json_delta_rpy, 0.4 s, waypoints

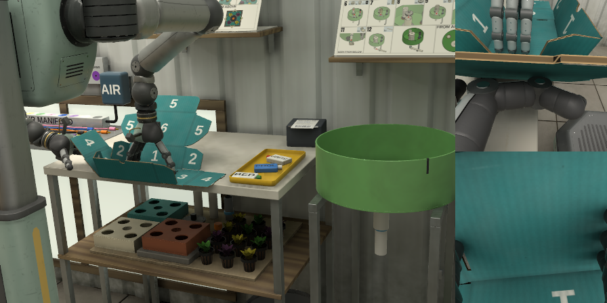R 458 -30 838, 0 0 -100, 2 100 0, 126, tips 0 -75 145, 23 73 147, 0 73 147, -23 73 147. L 421 169 863, 5 -95 -30, -100 -4 -4, 126, tips 0 98 131, 23 21 99, 0 -69 147, -23 -66 147. Base. Camera -975 -1035 1371, 85 44 -28, 44 -89 -6

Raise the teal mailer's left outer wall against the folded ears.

{"right": {"position": {"x": -1.7, "y": 2.5, "z": -10.9}, "rotation": {"roll": -0.3, "pitch": 0.1, "yaw": 0.0}, "grip": 0.92, "thumb": {"thumb_x": 0.0, "thumb_y": 5.2, "thumb_z": 2.8}, "index": {"index_x": 0.0, "index_y": -0.5, "index_z": -0.3}, "middle": {"middle_x": 0.0, "middle_y": 0.2, "middle_z": -0.1}, "ring": {"ring_x": 0.0, "ring_y": 0.7, "ring_z": 0.0}}, "left": {"position": {"x": -15.2, "y": -3.7, "z": 0.7}, "rotation": {"roll": 1.1, "pitch": 0.3, "yaw": -0.4}, "thumb": {"thumb_x": 0.0, "thumb_y": 0.1, "thumb_z": -0.1}, "index": {"index_x": 0.0, "index_y": -0.4, "index_z": -0.1}, "ring": {"ring_x": 0.0, "ring_y": 0.2, "ring_z": 0.0}}, "base": {"forward": -0.1, "left": 0.0, "turn_left": 0.0}}
